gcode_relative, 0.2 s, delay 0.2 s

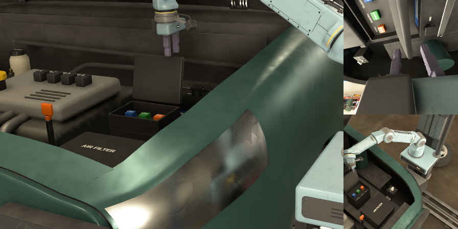R 704 -217 334, 0 1 -100, 0 -100 -1, 39. Base. Camera -132 1188 724, 48 -81 -34, -87 -49 -6

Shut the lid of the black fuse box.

G91 G1 X0.2 Y0.9 Z-2.7
